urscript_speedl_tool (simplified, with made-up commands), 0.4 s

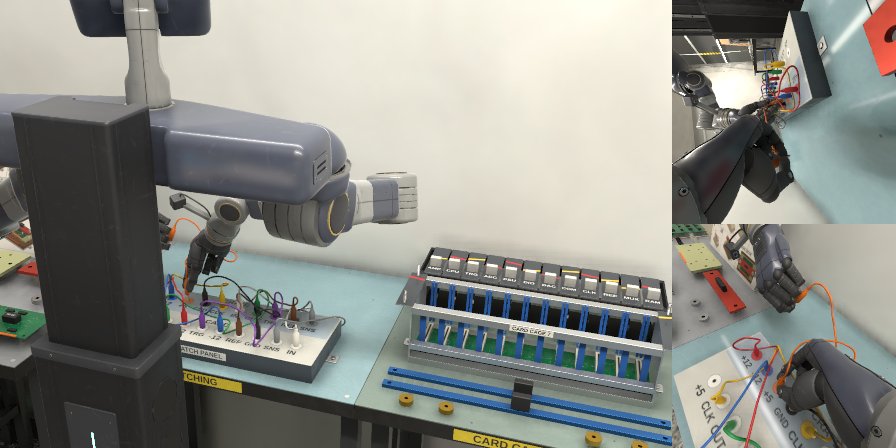R -297 709 1342, -35 89 -28, -24 20 95, 0, tips 10 38 123, 17 56 126, 7 45 63, -10 43 56, -22 42 51. L -359 687 1488, 74 61 26, -33 0 94, 0, tips 18 -38 106, 19 -52 108, 7 -45 63, -10 -43 56, -22 -42 51. Base. Camera 787, 0 39 92, 100 -1 0

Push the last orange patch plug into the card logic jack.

right: speedl(in_tool([-0.002, 0.001, -0.005, 0.00, 0.00, 0.00]), a=5)
right: rq_move(254)
right: set_thumb([0.000, 0.000, 0.000])
right: set_index([0.000, 0.000, 0.000])
right: set_middle([0.000, 0.000, 0.000])
right: set_ring([0.000, 0.000, 0.000])
right: set_little([0.000, 0.000, 0.000])
left: speedl(in_tool([0.000, 0.000, 0.000, 0.00, 0.00, 0.00]), a=5)
left: rq_move(255)
left: set_thumb([0.000, 0.000, 0.000])
left: set_index([0.000, 0.000, 0.000])
left: set_middle([0.000, 0.000, 0.000])
left: set_ring([0.000, 0.000, 0.000])
left: set_little([0.000, 0.000, 0.000])
set_base([0.000, 0.000, 0.000])
